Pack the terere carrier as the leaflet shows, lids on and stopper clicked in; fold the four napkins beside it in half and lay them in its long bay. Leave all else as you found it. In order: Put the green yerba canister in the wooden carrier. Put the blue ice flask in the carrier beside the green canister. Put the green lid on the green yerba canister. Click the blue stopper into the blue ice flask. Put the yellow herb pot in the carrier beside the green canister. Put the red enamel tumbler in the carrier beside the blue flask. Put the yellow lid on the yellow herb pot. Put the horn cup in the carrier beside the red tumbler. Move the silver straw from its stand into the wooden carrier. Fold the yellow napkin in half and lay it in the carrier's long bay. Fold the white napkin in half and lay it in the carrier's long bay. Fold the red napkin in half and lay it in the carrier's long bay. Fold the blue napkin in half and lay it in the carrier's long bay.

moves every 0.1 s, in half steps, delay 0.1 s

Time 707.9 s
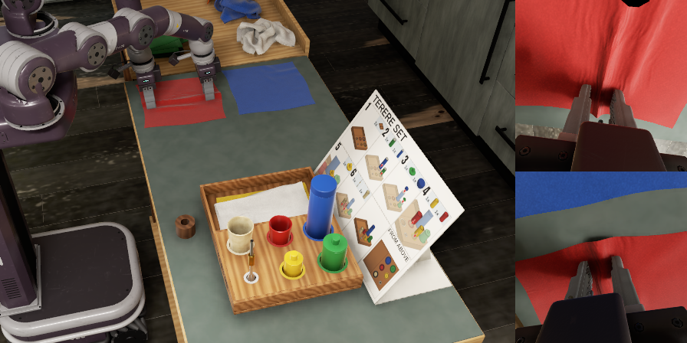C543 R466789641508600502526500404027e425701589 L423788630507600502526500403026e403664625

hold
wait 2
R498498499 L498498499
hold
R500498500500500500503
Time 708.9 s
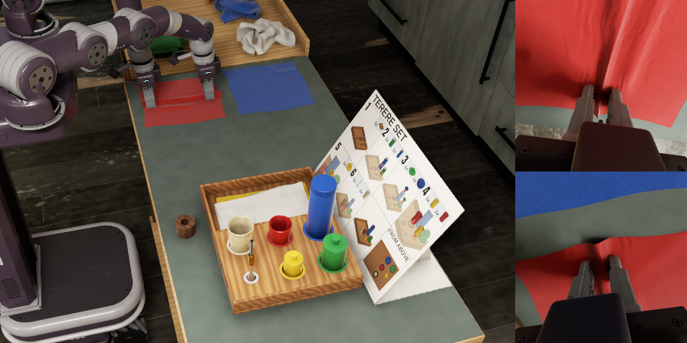C543 R466789641508600502526499404023e425701589 L423788630507600502526500403020e403663625

R499500498500500500490 L501500498500500500491
hold
R499502498500500500503 L498502499
L498504499
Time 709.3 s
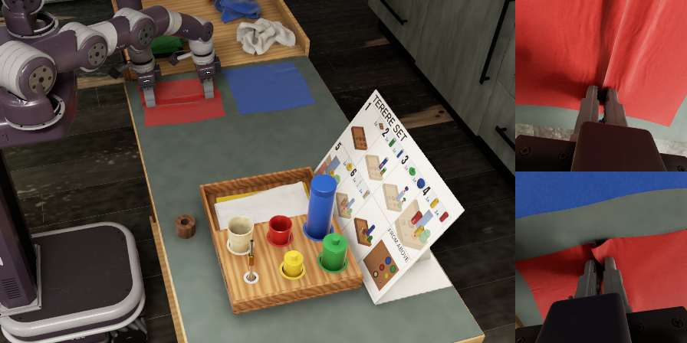C543 R466789641508600502526499404011e425701590 L423788630506600502526500403012e404663625

hold
hold
R499504498500500500493 L498504499500500500494
R499504498500500500493 L498504499500500500494
R499502498500500500494
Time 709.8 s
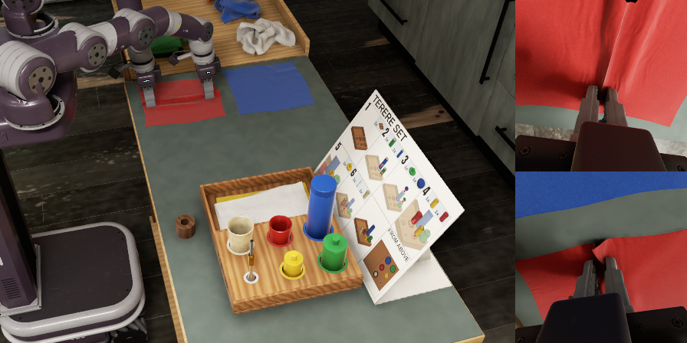C543 R466789641508600502526499404011e425702589 L423788630506600502526500403003e404663625

hold
hold
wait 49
R499500498 L499500498
R499496498 L499496498
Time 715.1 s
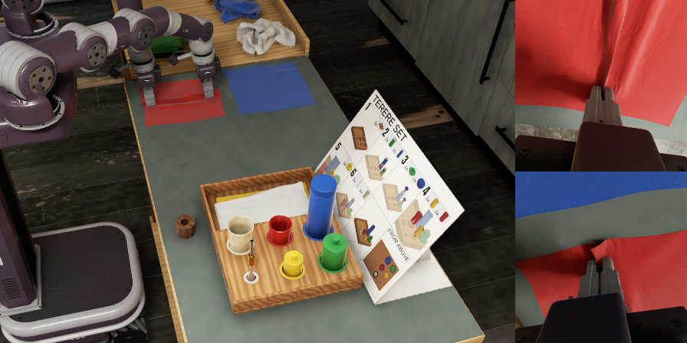C543 R466789641508600502526499404006e425702589 L423788630506600501526500403003e404663625

R501488496502500499500 L499488498501500498500
R499480496502500499490 L499480498
R499470496502502499500 L499472496
R499464498 L501466496501500498500
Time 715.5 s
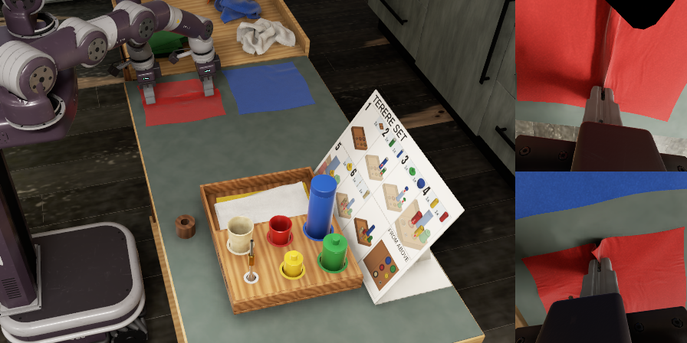C543 R466787640509600503526500403002e425696590 L423786630507600502526500403002e403661625

R501458496501500496500 L503460497501500496500
R501456496 L501458498
R501454496501500496500 L501456496502500499500
R502454494 L502456494502500499500
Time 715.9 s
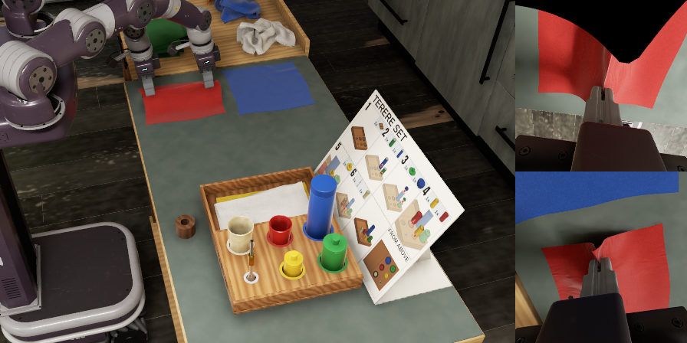C543 R467778640511599503526501403002e425686590 L423777629509600502526500403002e399654624

R503454490501500498500 L502454492501500498500
R505452489499500496500 L505454489501500498500
R508452486 L508452486501500498500
R509450484501500496500 L509452484501500498500
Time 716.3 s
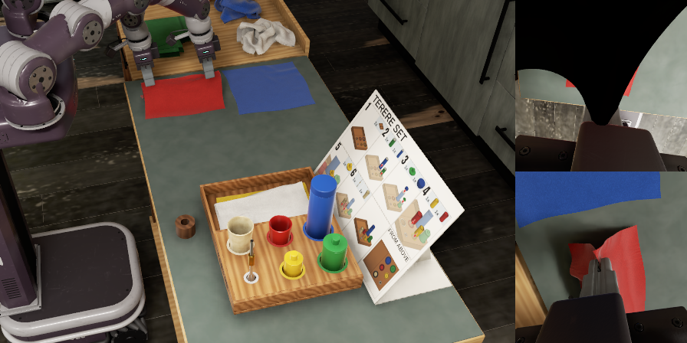C543 R468768639514599504526500403002e425676589 L424768628511599503526500403002e394646622

R509450484501500496500 L509452484501500496500
R509452482501500496500 L509454482
R513458477499500496500 L513458475499500498500
R517464467 L518466466497500497500
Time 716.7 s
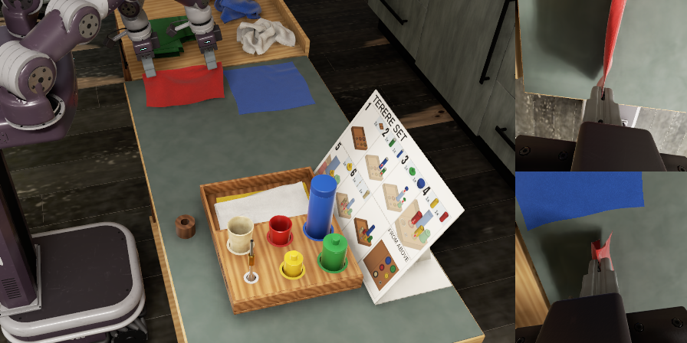C543 R470758635516599505526501403002e425666586 L427758625513599504526500403002e388639619

R522474458499500498500e505480489 L524474457495500496500e517478484
R526480449499500498500e513474475 L529480448493498496500
R529484446496498499500e513474475 L530486444493498496500
R530482444496498499500e515474475 L529484442493500496500
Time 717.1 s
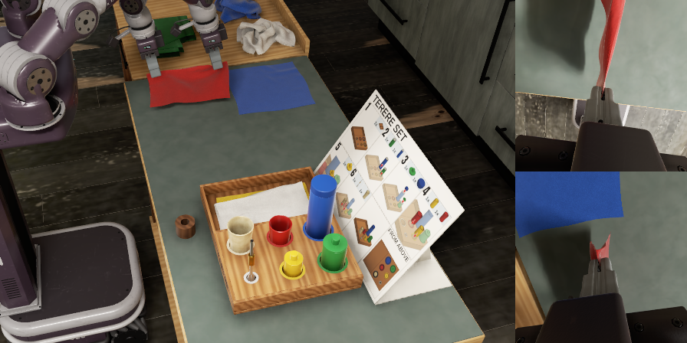C543 R475753627518598504526499404002e426659581 L432752616516599500527496404002e389635616

R528484445 L529484442491500495500
R528484445497500497500 L529486442491498495500
R529486446 L531486442491498495500
R529486446497498497500 L531486442491500495500
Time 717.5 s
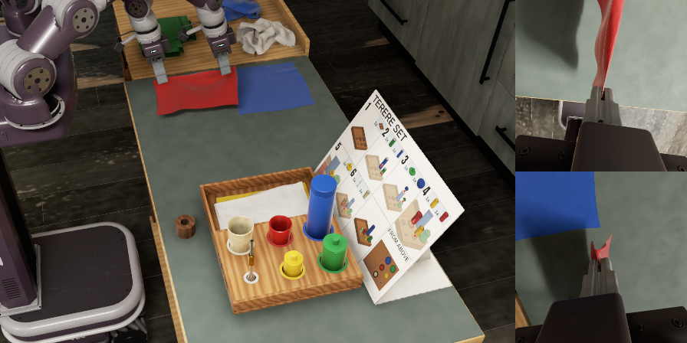C543 R482750615519598502527497404002e429654576 L439750604519598495528490404002e391634611

R529488446495498496500 L531490442491500495500
R528492443493500496500 L529494442491500495500
R530494444493500496500 L529496442489498495500
R530498444492500498500 L531498442489498495500
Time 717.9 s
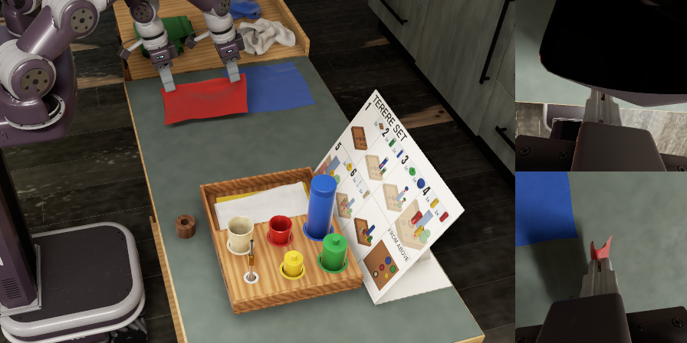C543 R488748604521598499528493404002e432651570 L445748592522597490528484405002e393635607

R530498444492500498500 L531498442489500495500
R530498444493500496500 L531498442489500495500
R529498446493500496500 L530498444489500495500
R529496446493500496500 L530498444489500495500
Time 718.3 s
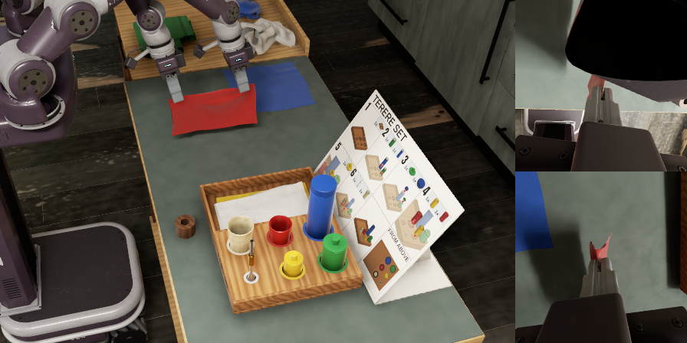C543 R494749593522597495528488405002e435650565 L451748581524596484528477407002e396638603

R529496446493500496500 L530498444489500495500
R529496446493500496500 L530498444489498495500
R530498444493500496500 L531498442489498495500
R530498444493500496500 L528498443489500495500
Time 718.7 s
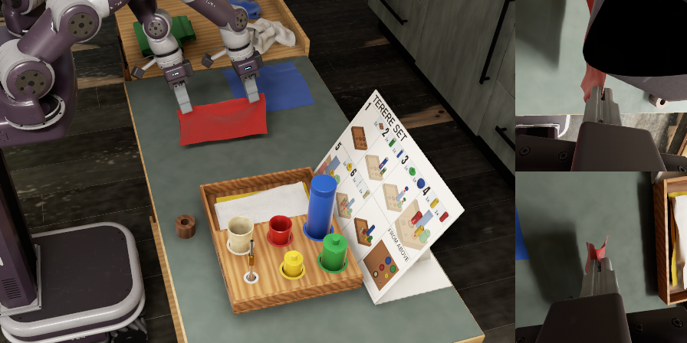C543 R501748580525596490528483406002e438650560 L459748568528593476528469409002e399642599

R529496446493498496500 L528498443489500495500
R529496446493500496500 L530498444489500495500
R529496446493500496500 L530498444489500495500
R529498446492500498500 L530496444489500495500
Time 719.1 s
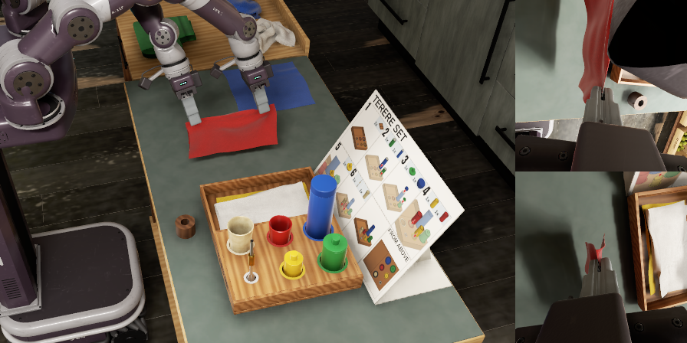C543 R508748569527595486528478407002e442651555 L466748556531590470527461412002e402646594

R529496446493500496500 L529496446489500495500
R529496446493500496500 L528498445489498495500
R528496445493500496500 L529498446489498495500
R529498446493498496500 L529498446489500495500
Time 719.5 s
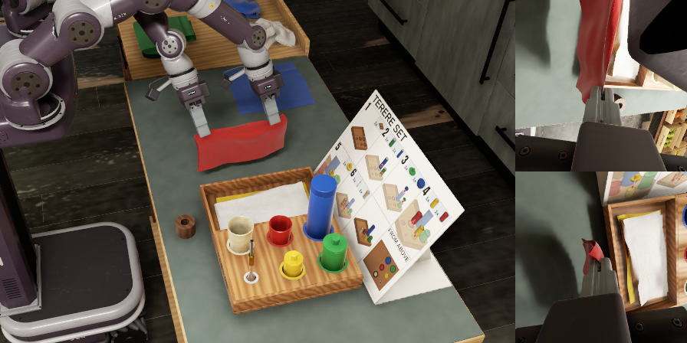C543 R515748557528594481528473408002e445652550 L472747544534587464526454415002e405651590

R529496446493500496500 L530496444489500495500
R528496450493500496500 L527498447489500495500
R524496459495500496500 L522498456491500495500
R517496469497500497500 L514498471
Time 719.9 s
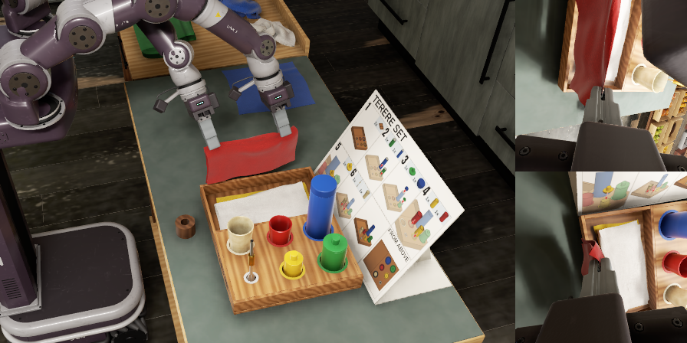C543 R521748546530593477528468409002e448654545 L479747533536583458525448418002e408658585

R506496485497500497500 L506496485497498497500
L501498496
L498498501498500499500
hold
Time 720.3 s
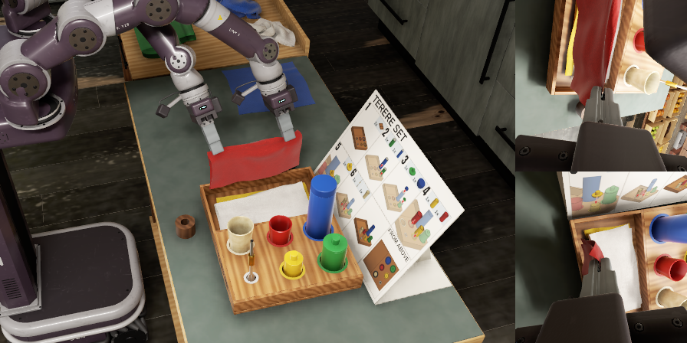C543 R523748542531592476527467410002e449655543 L480747530538582457525446420002e409660583

hold
hold
hold
R499498504 L497498503
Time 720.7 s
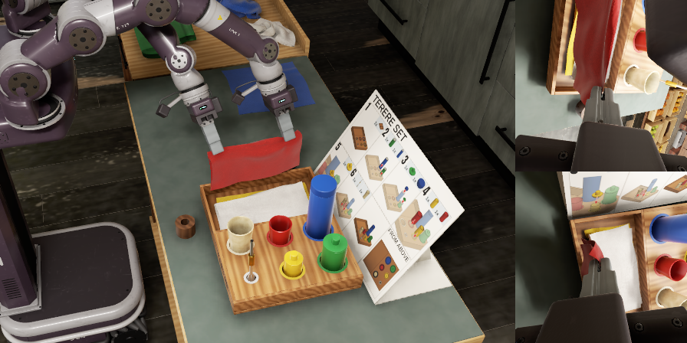C543 R523748542531592476527467410002e449655543 L480747530537582456525446420002e409660583

L496498505
R497496503
hold
R498498501
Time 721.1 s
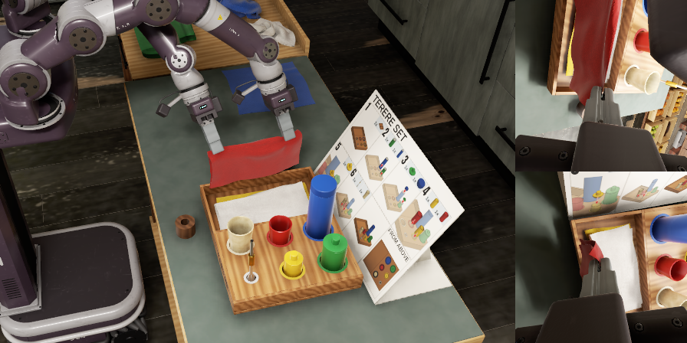C543 R523747543531592476527467410002e449655543 L480747530537582456525446420002e409660583

hold
hold
L498498499
R502498494498500499500 L502498494498500499500
R505498483496500499500 L506500485494500498500
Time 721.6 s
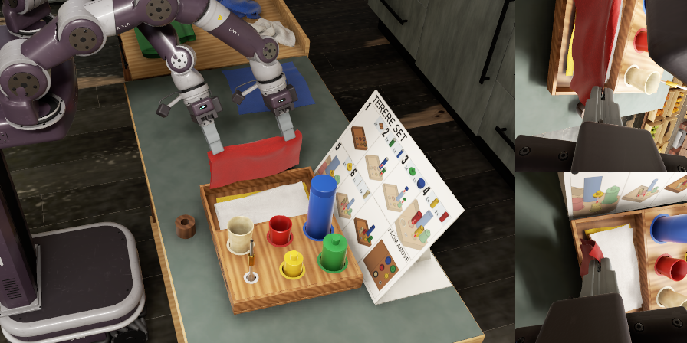C543 R523748543531592476527467410002e449655543 L481747530537582456525446420002e409660583

R510500472494500498500 L512502472492500498500
R514502464492500498500 L514502464490500497500
R515502461493500496500 L517500461489500495500
R513502460493500496500 L519500462489500495500
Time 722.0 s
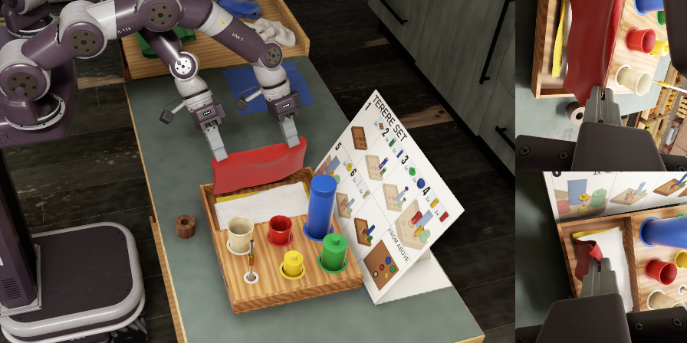C543 R526748536532590472527463411002e450657541 L484748524538579452524441423002e411664582

R513502460490500497500 L519502462489500495500
R515502461490500497500 L519502462488500497500
R514504464493500496500 L516504463488500497500
R509508467 L512506466
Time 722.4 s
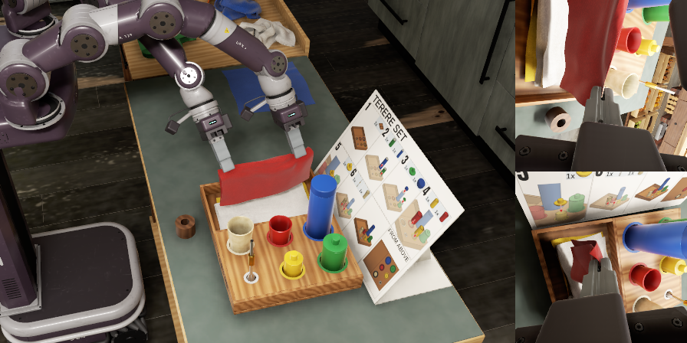C543 R529749527534588467526458413002e452660538 L488749516540574446523435428002e413672579

R506508471496500499500 L508508471495500496500
R506508471496500499500 L507508473495500496500
R507510473496500499500 L507510473
R507510475496500499500 L506510472496500499500
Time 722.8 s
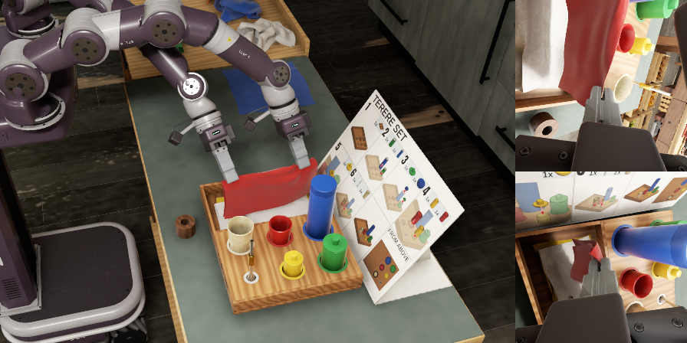C543 R531752521534587465526455414002e453663535 L490752509541572443522432430002e414678576

R505510474497500497500 L505510474496500499500
R504510476 L505508474497500497500
R504506478 L504506478
R506504479498500499500 L503506480
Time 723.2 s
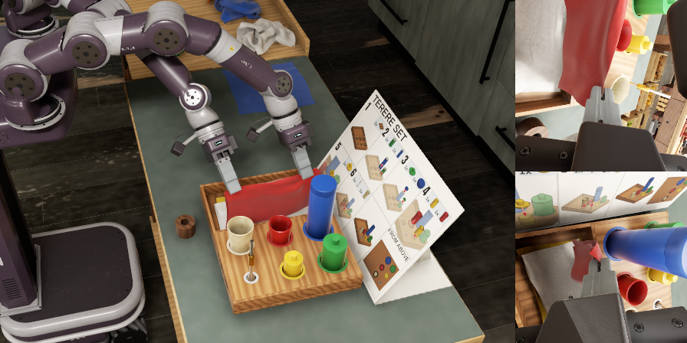C543 R533755515535586464526454415002e454666532 L492754503541570442521431431002e416684573

R503504480 L505506481496500499500
R503506482 L505506483
R504504485 L502504486
R501502488 L499502489
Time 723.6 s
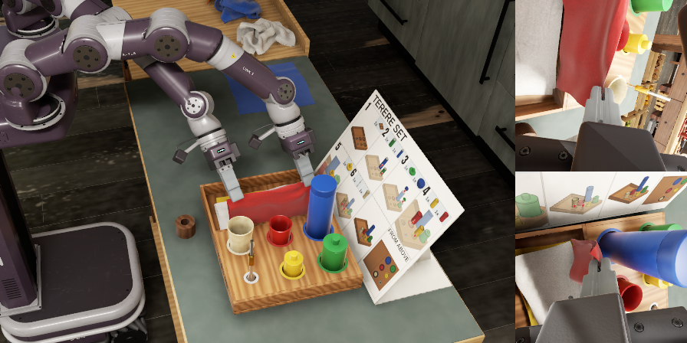C543 R534756511535586463526453415002e455668530 L494756499541570441521430432002e417690570

R498502493 L497502495
R498502501 L498500501
R496504507 L496504507
R494506513 L494506513
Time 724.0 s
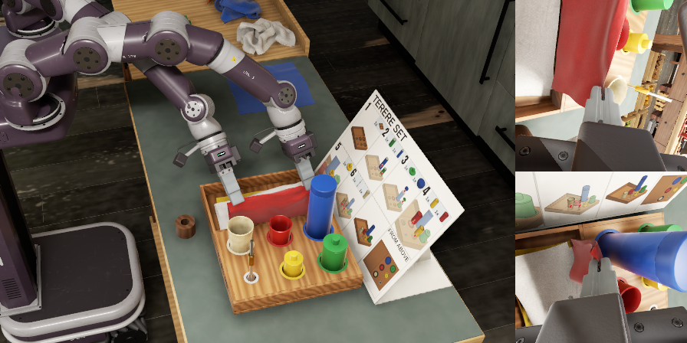C543 R535757510535586463526453415002e456670529 L494757498542569441521430432002e417693570

R492510514 L493510517
R491512518 L491512518502500501500
R492514521 L490516522504500501500
R491516525 L491516526504500501500
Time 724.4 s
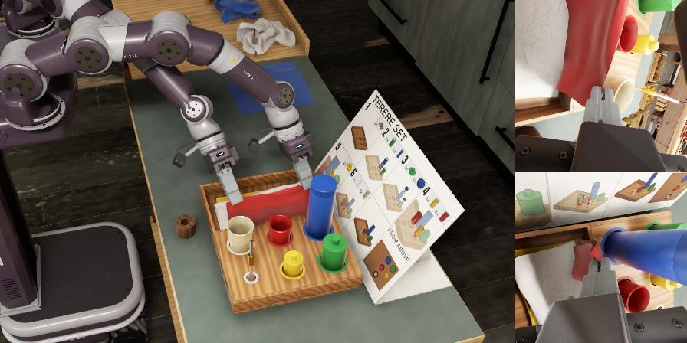C543 R534760513535586463526453415002e456671531 L493760501541570442521430431002e416692571

R490518528 L490520528504500501500
R488520528 L488520530
R488522528 L488522530504500501500
R488522530 L488520530504500501500
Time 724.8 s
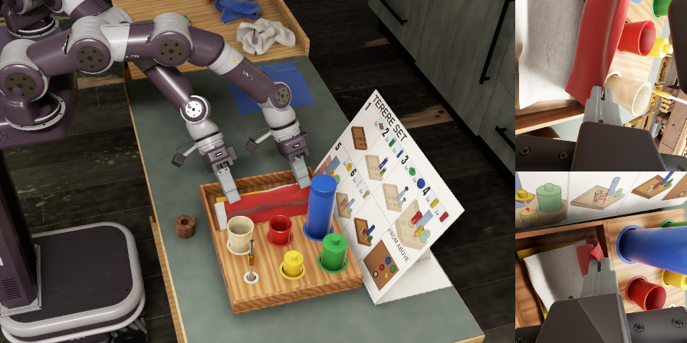C543 R532765519535586463526453416002e456673534 L491765507541571443522432430002e416692573

R488520530 L488520530504500501500
R490518528 L490520530504500501500
R490518528 L490520528504500501500
R488520528 L488520528
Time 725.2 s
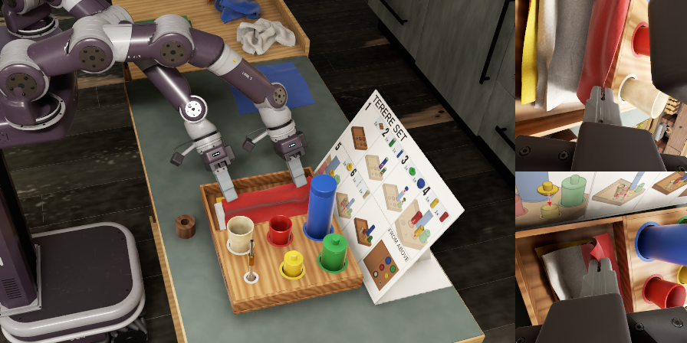C543 R530770525535586463526453416002e456676538 L490769513540573445522434428002e415692576

R488520528 L489518526504500501500
R491516526 L489518526
R491516525 L491518526504500501500
R489518526 L490518528504500501500
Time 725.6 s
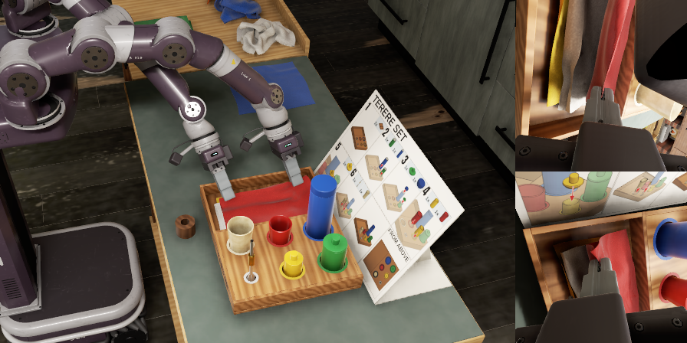C543 R529774530535586463526453416002e456679541 L488774518540575447523436427002e414693578

R489518526 L491516526504500501500
R491516525 L491516525
R492512521 L490514520502500501500
R494508515 L491510516
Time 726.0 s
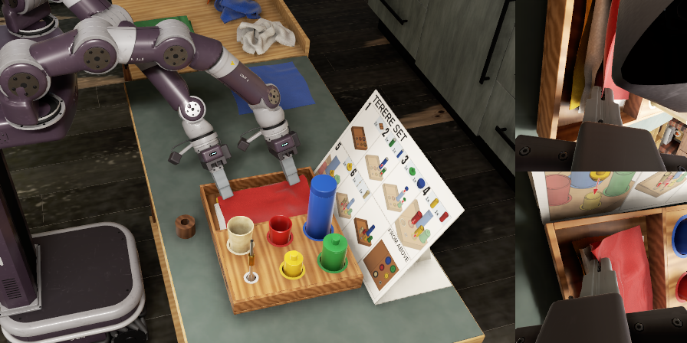C543 R527778535535586463526453416002e455683544 L486778523539576449523438425002e414695581

R495502509 L495502509502500501500
hold
hold
hold
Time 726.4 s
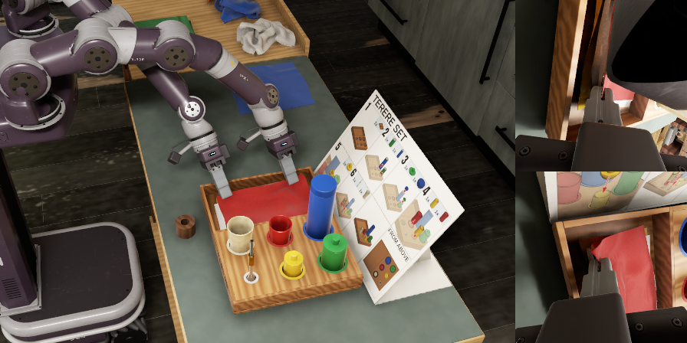C543 R527779537535586463526453416002e455684545 L486779524539577450523439424002e413695581

R496498501 L499498504
R494498500500500500512 L499498504500500500512
R493496502 L499498504
L499496504
R495496503
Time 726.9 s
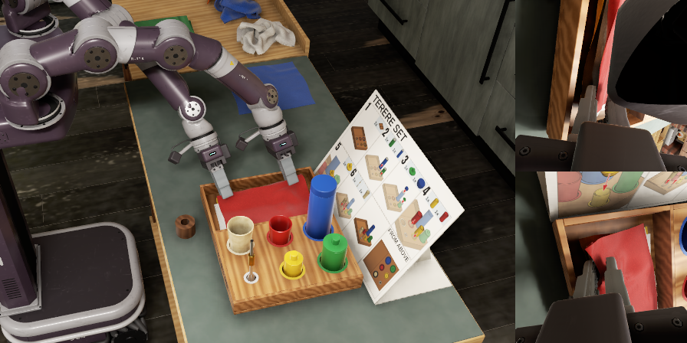C543 R526779537535586463526453415014e455684545 L486779525539577450523439424014e414695581

R495494503 L497494503
R493486504 L493488509
R490480508 L490482514
R487472511 L486474515
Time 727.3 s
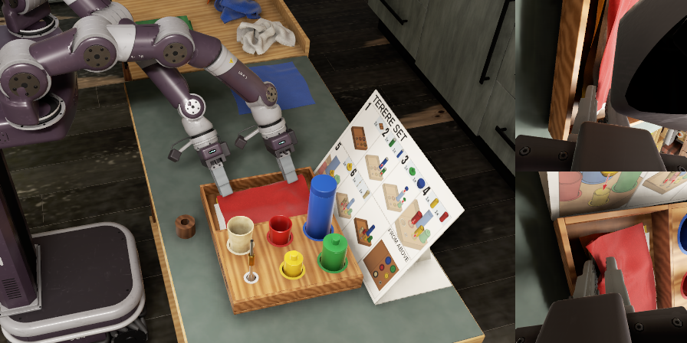C543 R525778537535586463526453415014e454682546 L486778526539577450523439424014e413694582

R486468515500500500532 L484472519500500500540
R486466515 L485470523502500501540
R486470513502500501500 L485472531504500501540
R488472513505500504500 L487480555509500505540
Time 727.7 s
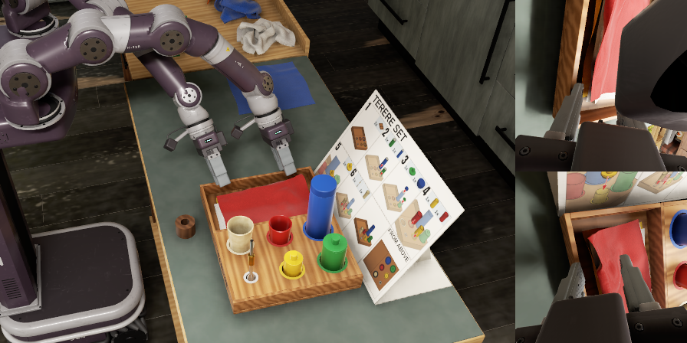C543 R523772540535586464526454415046e453676547 L484771529540577449523438425052e411688584

R489474518509500505500 L489484578516502509539
R491476516511502505500 L497480580520502510500
R491480510512502508500 L496482582522502510500
R493480510513500506500 L496482582520502510500
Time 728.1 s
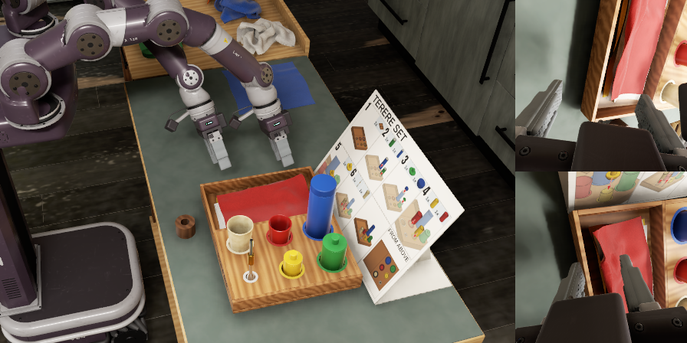C543 R521767543532589469527460412046e452670547 L482768544535584458525448418092e412678589

R492480512513500506500 L496482582520502510500
R492478514511500505500 L497484584520500510500
R492478514511500505500 L497486584520500510500
R490480514513500506500 L502492584516502509500
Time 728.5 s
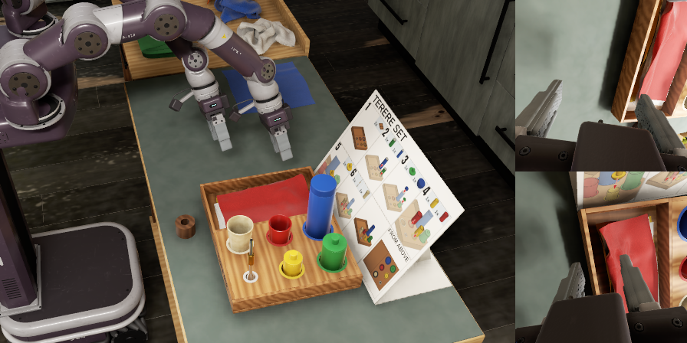C543 R520763546529593477528469409046e451665545 L481765561528591470527462412092e415668594

R490480514513502506500 L506502585512502508500
R491482510509502505500 L507508587510500507500
R488488507507500504500 L510508586511500505500
R486490505507500504500 L508508585511502505500
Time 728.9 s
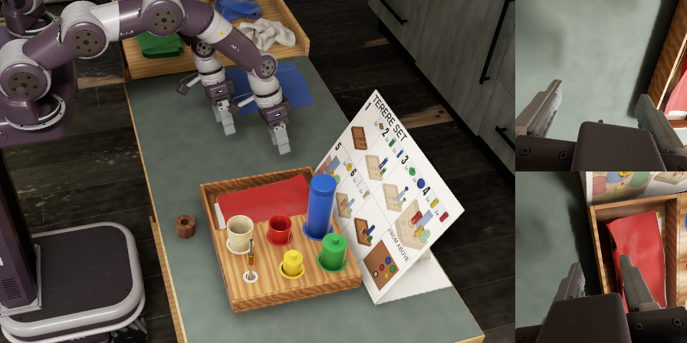C543 R518760548525595484528477407046e451662544 L483765579523595477528471409092e417666601

R487492503507500504500 L508508585509502507500
R487492503507500504500 L510508584509500505500
R486492505507500504500 L508508583511500505500
R486490505507500504500 L508508583511500505500
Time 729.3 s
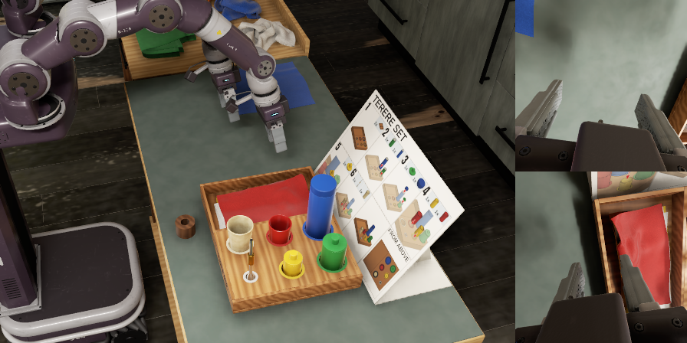C543 R516758549523597490529483406046e450659542 L485768597519597483528478407092e420667609

R486490505507500504500 L508508585509502505500
R484492504507500504500 L508508583509502505500
R486492505508500502500 L508508583509500505500
R487490503508500502500 L508508583509500505500
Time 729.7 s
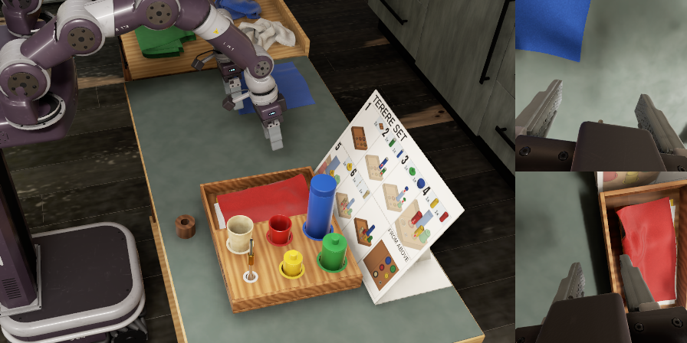C543 R513757550520598495529489405046e449656541 L487770614515598489528485405092e423670617

R487490503507500504500 L508506583509502505500
R488490505507500504500 L508508583511502505500
R488492505507500504500 L508508583511500505500
R487492503507500504500 L508508583509500505500
